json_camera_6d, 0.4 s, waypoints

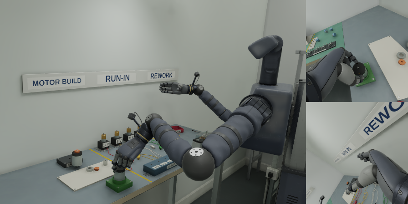R 100 -89 1541, -56 15 -82, -82 -25 51, 96, tips 15 -12 123, 21 106 124, 4 106 125, -13 107 122, -28 104 102. L -130 257 1015, -30 87 38, 62 -12 78, 26, tips 14 -18 124, 15 -74 126, 6 -45 63, -10 -43 56, -22 -42 51. Base. Camera 1374, 6 -98 -21
{"right": {"position": [0.100, -0.089, 1.541], "rotation": [0.128, -0.956, -0.262, -0.821, -0.251, 0.513], "gripper": 0.096, "thumb": [0.015, -0.012, 0.123], "index": [0.021, 0.106, 0.124], "middle": [0.004, 0.106, 0.125], "ring": [-0.013, 0.107, 0.122], "little": [-0.028, 0.104, 0.102]}, "left": {"position": [-0.130, 0.257, 1.015], "rotation": [-0.726, -0.468, 0.503, 0.617, -0.123, 0.777], "gripper": 0.026, "thumb": [0.014, -0.018, 0.124], "index": [0.015, -0.074, 0.126], "middle": [0.006, -0.045, 0.063], "ring": [-0.010, -0.043, 0.056], "little": [-0.022, -0.042, 0.051]}, "base": [0.000, 0.000, 0.000]}

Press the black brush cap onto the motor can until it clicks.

{"right": {"position": [0.100, -0.089, 1.541], "rotation": [0.129, -0.956, -0.262, -0.821, -0.251, 0.513], "gripper": 0.096, "thumb": [0.015, -0.012, 0.123], "index": [0.021, 0.106, 0.124], "middle": [0.004, 0.106, 0.125], "ring": [-0.013, 0.107, 0.122], "little": [-0.028, 0.104, 0.102]}, "left": {"position": [-0.130, 0.252, 1.014], "rotation": [-0.726, -0.468, 0.503, 0.618, -0.123, 0.777], "gripper": 0.032, "thumb": [0.014, -0.015, 0.124], "index": [0.014, -0.078, 0.125], "middle": [0.006, -0.044, 0.068], "ring": [-0.010, -0.043, 0.059], "little": [-0.022, -0.041, 0.052]}, "base": [0.000, 0.000, 0.000]}
